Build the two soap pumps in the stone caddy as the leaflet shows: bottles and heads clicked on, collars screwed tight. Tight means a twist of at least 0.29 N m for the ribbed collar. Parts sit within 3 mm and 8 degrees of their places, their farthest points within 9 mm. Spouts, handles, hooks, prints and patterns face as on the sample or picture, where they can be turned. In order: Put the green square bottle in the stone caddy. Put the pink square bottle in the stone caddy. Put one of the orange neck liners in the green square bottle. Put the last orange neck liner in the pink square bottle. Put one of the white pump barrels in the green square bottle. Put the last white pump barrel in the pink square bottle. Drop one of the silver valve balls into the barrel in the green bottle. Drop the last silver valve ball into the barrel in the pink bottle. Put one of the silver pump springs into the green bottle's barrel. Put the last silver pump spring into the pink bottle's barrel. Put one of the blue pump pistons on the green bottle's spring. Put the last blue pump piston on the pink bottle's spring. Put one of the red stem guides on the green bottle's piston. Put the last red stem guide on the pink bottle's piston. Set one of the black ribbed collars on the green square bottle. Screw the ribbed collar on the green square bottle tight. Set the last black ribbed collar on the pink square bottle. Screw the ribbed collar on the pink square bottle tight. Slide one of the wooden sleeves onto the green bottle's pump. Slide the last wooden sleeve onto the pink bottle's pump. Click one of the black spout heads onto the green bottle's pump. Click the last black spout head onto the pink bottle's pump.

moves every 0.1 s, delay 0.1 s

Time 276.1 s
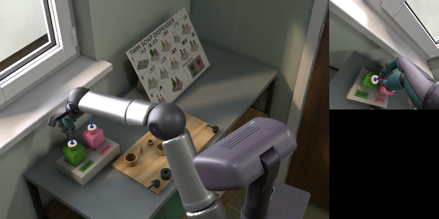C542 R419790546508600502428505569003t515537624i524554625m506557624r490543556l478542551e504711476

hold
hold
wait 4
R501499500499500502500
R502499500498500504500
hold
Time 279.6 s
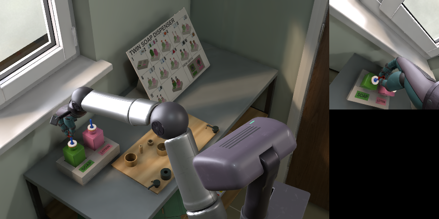C542 R419789546503600501428502569003t515537624i524554625m506557624r490543556l478542551e506711476

R501501499
R501502500
R501503500
R501504500
hold
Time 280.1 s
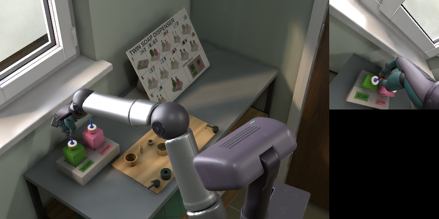C542 R419790546502600503428500569003t515537624i524554625m506557624r490543556l478542551e506710475

hold
hold
R501501499
R501499499
R501498499
R501497499
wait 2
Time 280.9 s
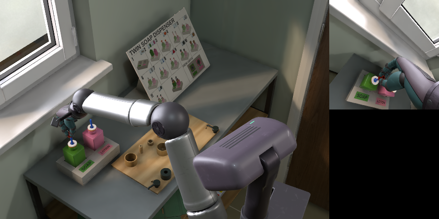C542 R419789545502600503428500569003t515537624i524554625m506557624r490543556l478542551e506710475

hold
R501499500
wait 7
R501500499
R501500499499501501500
R501500499
R501500499
R501501499
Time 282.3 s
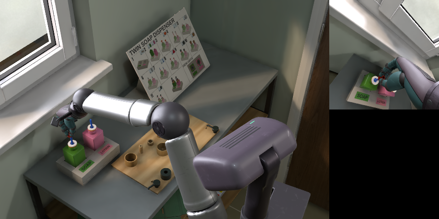C542 R419789545502600502428500570003t515537624i524554625m506557624r490543556l478542551e506710475

R501502499
R501503500
R501504500
hold
hold
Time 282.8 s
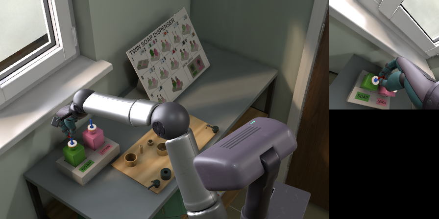C542 R419790545501600502429500570003t515537624i524554625m506557624r490543556l478542551e506710475

R501502499t500511496i499497499
R501500499
R501499499
R501498500
hold
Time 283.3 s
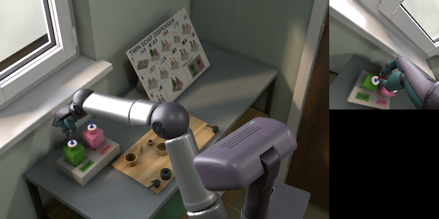C542 R419790545502600502429500570003t515538624i524554625m506557625r490543556l478542551e506710475

hold
hold
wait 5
R500499500500500497500
R499500500500500494500
R499500500500500494500
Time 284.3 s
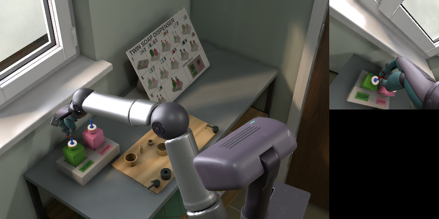C542 R419789545503600502429501570003t515538624i524554625m506557625r490543556l478542551e506710475

hold
R501500500
R502501500
R501503499
R501504499
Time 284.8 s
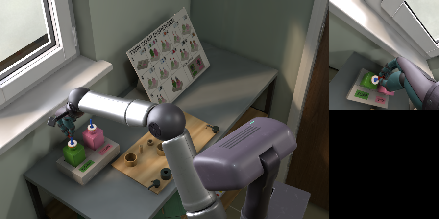C542 R418790546508600502429504570003t515538624i524554625m506557625r490543556l478542551e504711475

hold
Rt502510497i499495499
hold
hold
hold
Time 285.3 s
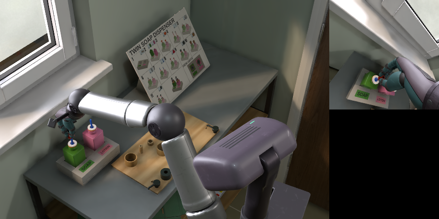C542 R418791545508600502429504570003t515538624i524554625m506557625r490543556l478542551e503712476

R503503500501500506500
R504508500502500511500
R505512500502500511500
R503515499
R501515499
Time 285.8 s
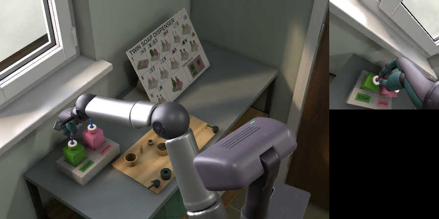C542 R419794546498600504429496570003t515538624i524554626m506557625r490543556l478542551e506710475

R500513499
R500508500499500499500
R501504501498500498500
R501502501497500497500
R500501500496500496500
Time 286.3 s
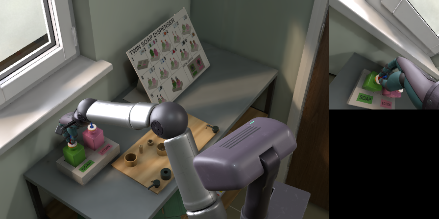C542 R419798546498600502429497570003t515538624i524554626m506557625r490543556l478542551e505711477

R500501500495500495500
R500502500495500495500e496508511
R500501501496500496500
hold
R500501500500500500500
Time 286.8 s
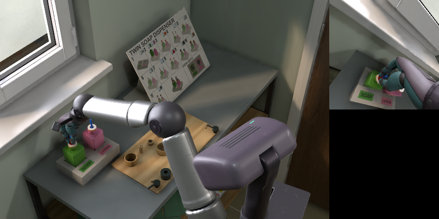C542 R419799546504600496429506570003t516538624i524554625m506557625r490543556l478542551e504714480

R501501500502500501500
R501503499504500503500
R502504498505500505500
R503505498505500506500
R503505497505500505500
